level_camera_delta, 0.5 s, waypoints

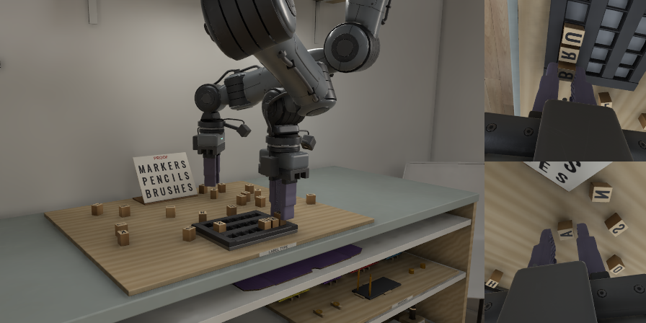R -76 240 1087, 0 100 0, 18 0 98, 29. L 81 248 835, 0 100 0, -61 0 80, 19. Base. Camera 296, 0 17 98, 100 0 0

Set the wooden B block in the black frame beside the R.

R500500500 L500508499500499500515 B500500500
